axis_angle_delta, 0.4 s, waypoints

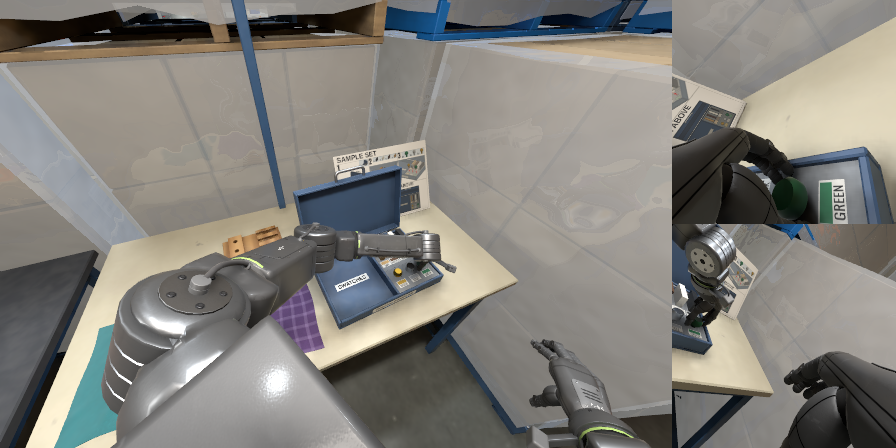R 447 -141 1003, 37 12 -92, 87 31 39, 81, tips 13 -10 103, 18 89 104, 3 90 105, -11 90 102, -24 88 86. L 642 158 871, 1 3 -100, -97 -23 -2, 42, tips 12 -12 105, 20 -66 106, 5 -66 105, -8 -35 49, -18 -34 44. Base. Head 43 44. Camera 113 56 1492, 52 49 -70, 69 -73 0

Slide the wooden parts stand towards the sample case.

right position: 0.0 0.0 0.0; thumb: 0.0 0.0 0.0; ring: 0.0 0.0 0.0; little: 0.0 0.0 0.0
left position: -0.6 0.6 2.5; gripper: 4.3; thumb: 0.0 0.1 0.0; index: 0.0 0.0 0.0; middle: 0.0 -0.1 0.0; ring: 0.0 0.1 0.3; little: 0.0 0.0 0.4
base: 0.0 0.0 0.0
